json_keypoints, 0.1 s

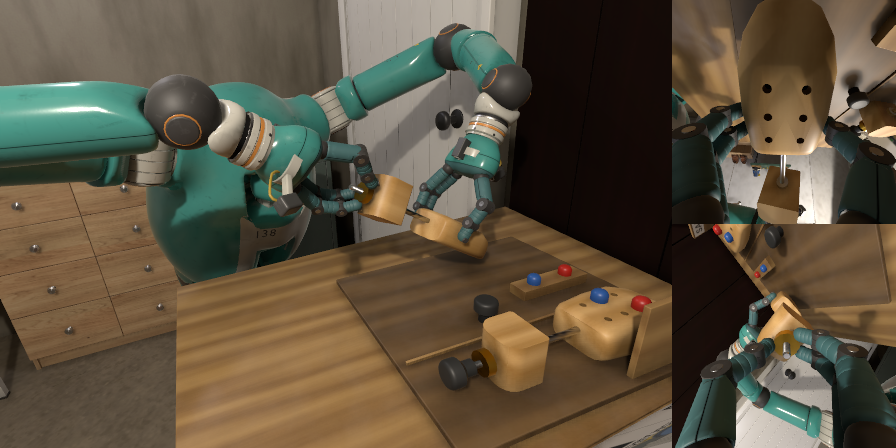R 468 -98 1016, 25 81 -52, -72 -20 -66, 20, tips 0 -18 145, 12 18 146, -12 20 146. L 510 52 923, -16 -52 -84, 95 -31 1, 75, tips 0 47 145, 12 -46 146, -12 -43 147. Base. Camera 789 -464 1160, -66 65 -37, 72 69 -8
{"right": {"points": [437.4, -196.2, 1079.1, 481.9, -94.3, 1029.6, 453.3, -102.5, 1003.1], "thumb": [0.0, -17.9, 145.2], "index": [11.5, 18.3, 146.1], "middle": [-11.5, 19.7, 146.5]}, "left": {"points": [529.5, 114.4, 1024.2, 555.1, 37.7, 923.7, 464.9, 66.8, 923.1], "thumb": [0.0, 47.2, 145.2], "index": [11.5, -46.4, 146.2], "middle": [-11.5, -43.0, 146.7]}, "base": [0.0, 0.0, 0.000]}

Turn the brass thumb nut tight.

{"right": {"points": [437.9, -196.5, 1077.8, 479.3, -99.4, 1019.4, 455.8, -97.3, 1011.5], "thumb": [0.0, -4.9, 140.2], "index": [11.5, 9.3, 143.1], "middle": [-11.5, 7.7, 142.5]}, "left": {"points": [529.3, 115.1, 1025.1, 548.1, 40.3, 924.8, 471.7, 64.9, 924.3], "thumb": [0.0, 2.4, 134.6], "index": [11.5, -12.2, 139.4], "middle": [-11.5, -7.9, 138.6]}, "base": [-0.1, 0.0, 0.000]}
